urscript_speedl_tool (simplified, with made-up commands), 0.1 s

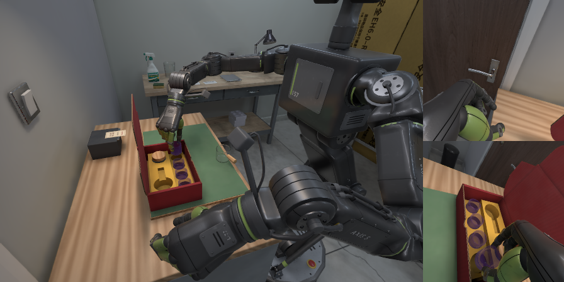R -123 407 600, 0 100 1, -31 1 -95, 21, tips 15 23 124, 15 71 125, 7 45 62, -10 43 56, -22 41 51. L -68 318 208, -54 67 51, 69 0 73, 14, tips 15 -26 124, 15 -67 125, 6 -44 75, -10 -40 66, -21 -39 59. Base. Camera 502, 1 54 84, 100 -2 0

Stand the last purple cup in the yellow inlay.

right: speedl(in_tool([-0.004, 0.000, 0.023, 0.03, 0.03, 0.11]), a=5)
right: rq_move(241)
right: set_thumb([0.000, 0.000, 0.000])
right: set_index([0.000, 0.000, 0.000])
right: set_middle([0.000, 0.000, 0.000])
right: set_ring([0.000, 0.000, 0.000])
right: set_little([0.000, 0.000, 0.000])
left: speedl(in_tool([0.000, 0.000, 0.000, 0.00, 0.00, 0.00]), a=5)
left: rq_move(216)
left: set_thumb([0.000, 0.000, 0.000])
left: set_index([0.000, 0.000, 0.000])
left: set_middle([0.000, 0.000, 0.000])
left: set_ring([0.000, 0.000, 0.000])
left: set_little([0.000, 0.000, 0.000])
set_base([0.000, 0.000, 0.00])
